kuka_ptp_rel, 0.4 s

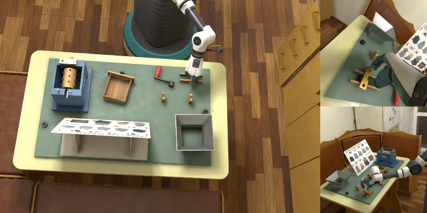R joints 39 -8 46 -35 -60 54, 637 -208 83, 0 1 -100, 78 -63 -1, 27, tips 15 27 124, 24 69 125, 6 70 125, -10 40 66, -22 39 59. Torso joints 399. Base. Camera 1202 -860 1817, -27 22 -94, 47 88 8

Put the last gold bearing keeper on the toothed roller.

GRIP(13.8)
SET_thumb({thumb_x 0.1, thumb_y 3.4, thumb_z -0.1})
SET_index({index_x 0.0, index_y -6.0, index_z 0.0})
SET_middle({middle_x 0.0, middle_y -6.2, middle_z 0.1})
